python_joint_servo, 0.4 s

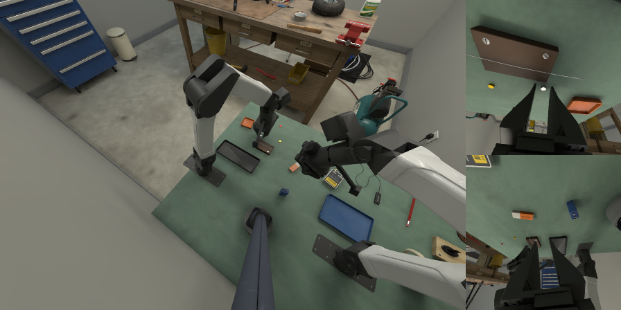R joints 55 -9 112 53 80 -33, 224 -53 131, 9 43 -90, -100 2 -9, 24. L joints 23 9 120 36 98 25, 354 181 13, 30 2 -95, -5 100 1, 27. Camera -105 37 628, 41 28 -87, 56 -83 0
right.servo_j([0.968, -0.161, 1.954, 0.929, 1.402, -0.571])
right.gripper.move(0.024)
left.servo_j([0.402, 0.153, 2.090, 0.624, 1.710, 0.428])
left.gripper.move(0.027)

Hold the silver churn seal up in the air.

left.servo_j([0.402, 0.153, 2.090, 0.622, 1.709, 0.428])
left.gripper.move(0.017)
